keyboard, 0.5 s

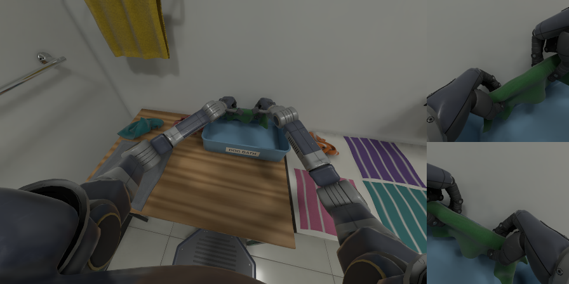R 226 497 588, -18 89 42, 10 -41 91, 17, tips 16 17 125, 26 54 127, 6 46 124, -10 43 56, -22 42 51. L 103 503 602, 33 89 33, -25 41 -88, 12, tips 15 -33 123, 23 -61 125, 6 -59 124, -10 -43 56, -22 -42 51. Base. Head 10 52. Camera 617, 0 79 61, 100 0 0

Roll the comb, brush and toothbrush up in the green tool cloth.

R> f36 w2 x14 L> f36 w2 x12
